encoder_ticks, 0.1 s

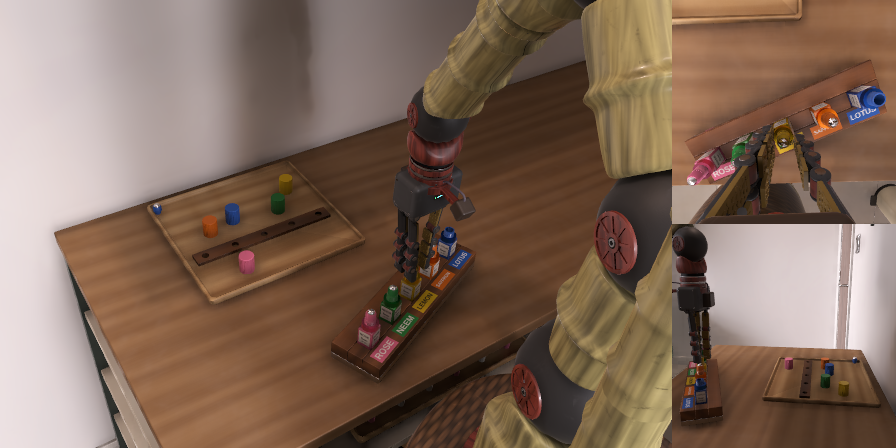R joints 35 -8 40 112 0 35 -18, 361 -228 114, 0 0 -100, -29 -96 0, 24. Torso joints 185. Base. Camera -36 504 878, 47 -61 -65, -77 -63 4
2444,1961,2501,3327,2052,2447,1840,24,185,0,0,2048

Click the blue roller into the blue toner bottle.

2434,1948,2478,3323,2051,2488,1851,27,185,0,0,2048
